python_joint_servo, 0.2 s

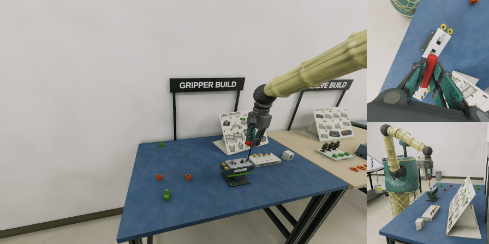R joints 166 21 1 109 -24 -59 75, 648 -361 237, 0 0 -100, 92 40 0, 19. Torso joints 525. Base. Camera 142 -4 560, 92 -3 -39, -3 -100 0
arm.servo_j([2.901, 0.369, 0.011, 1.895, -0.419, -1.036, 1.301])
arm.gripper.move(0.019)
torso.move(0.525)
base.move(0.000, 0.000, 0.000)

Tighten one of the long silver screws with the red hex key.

arm.servo_j([2.893, 0.488, 0.108, 1.894, -0.564, -1.098, 0.941])
arm.gripper.move(0.000)
